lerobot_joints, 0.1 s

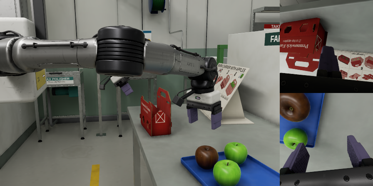R joints 92 45 -102 82 92 -73 11, 623 -302 974, 11 5 -99, -44 90 0, 78. L joints 78 55 -86 132 54 -66 54, 462 164 1001, 49 -30 -82, 48 88 -3, 0. Torso joints 338. Base. Camera 247 -994 1209, 22 96 -18, 97 -23 -2
{"right_j1.pos": 92.2, "right_j2.pos": 44.8, "right_j3.pos": -101.9, "right_j4.pos": 81.6, "right_j5.pos": 91.6, "right_j6.pos": -73.1, "right_j7.pos": 10.6, "right_grip.pos": 83, "left_j1.pos": 77.8, "left_j2.pos": 55.4, "left_j3.pos": -86.2, "left_j4.pos": 132.4, "left_j5.pos": 54.3, "left_j6.pos": -66.5, "left_j7.pos": 54.4, "left_grip.pos": 0, "t1.pos": 338.1, "forward.pos": 0.0, "left.pos": 0.0, "turn_left.pos": 0.0}

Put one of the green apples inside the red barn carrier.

{"right_j1.pos": 92.5, "right_j2.pos": 40.9, "right_j3.pos": -104.6, "right_j4.pos": 70.6, "right_j5.pos": 91.8, "right_j6.pos": -76.7, "right_j7.pos": 16.8, "right_grip.pos": 83, "left_j1.pos": 75.2, "left_j2.pos": 57.7, "left_j3.pos": -86.8, "left_j4.pos": 135.8, "left_j5.pos": 47.3, "left_j6.pos": -62.6, "left_j7.pos": 53.6, "left_grip.pos": 0, "t1.pos": 342.9, "forward.pos": 0.0, "left.pos": 0.0, "turn_left.pos": 0.0}
